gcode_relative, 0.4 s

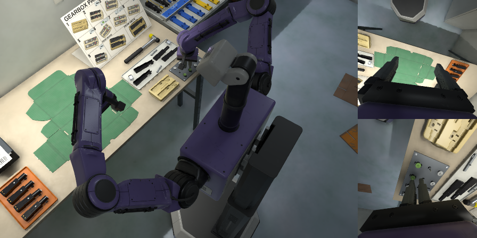R 441 -358 51, 8 -18 -98, 89 45 -1, 11. L 427 189 310, 0 0 -100, 0 100 0, 94. Base. Camera -108 499 1260, 29 -41 -86, -82 -57 0

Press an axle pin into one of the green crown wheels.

T1 G91 G1 X23.2 Y23.3 Z-2.5 A6.4 B4.9 C39.6 S11.5
